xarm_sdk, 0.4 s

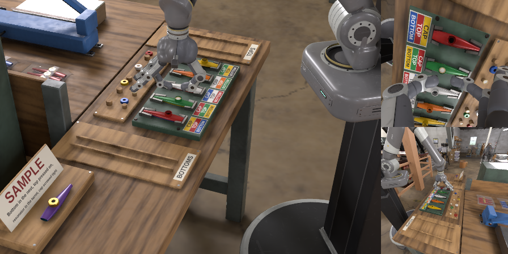R 495 -169 50, 2 -1 -100, 94 -34 2, 23, tips 0 -24 158, 30 120 161, 0 23 160, -30 121 160. Base. Camera 790 1213 976, -19 -78 -60, -97 23 1
arm.set_servo_cartesian([494.6, -168.9, 50.4, 178.7, -0.1, 70.1])
arm.set_gripper_position(131)
arm.move_thumb(0.0, -24.2, 158.0)
arm.move_index(30.3, 120.0, 161.1)
arm.move_middle(0.0, 22.5, 160.3)
arm.move_ring(-30.3, 120.8, 160.5)
base.move(0.0, 0.0, 0.0)

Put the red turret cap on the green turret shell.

arm.set_servo_cartesian([503.7, -264.4, 60.3, 176.2, 0.1, 83.8])
arm.set_gripper_position(145)
arm.move_thumb(0.0, -25.2, 157.9)
arm.move_index(30.3, 122.5, 158.6)
arm.move_middle(0.0, 23.7, 160.2)
arm.move_ring(-30.3, 123.0, 158.2)
